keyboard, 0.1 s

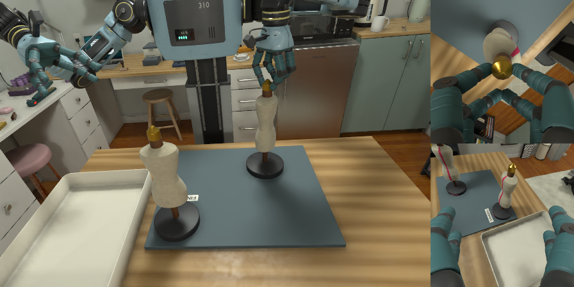R -350 165 552, 73 52 -43, -43 -13 -89, 112, tips 19 -66 131, 19 66 131, -19 66 131, -19 -66 131. L 128 236 606, 0 100 0, -58 0 82, 20, tips 19 18 130, 19 -18 131, -19 -6 127, -19 6 127. Base. Camera 1322, -5 56 82, 100 9 0

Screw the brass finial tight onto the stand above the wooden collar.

L> d1 s4 e12 x15 thumb 0 -2 -1 index 0 3 -2 middle 0 3 -2 ring 0 -3 -2
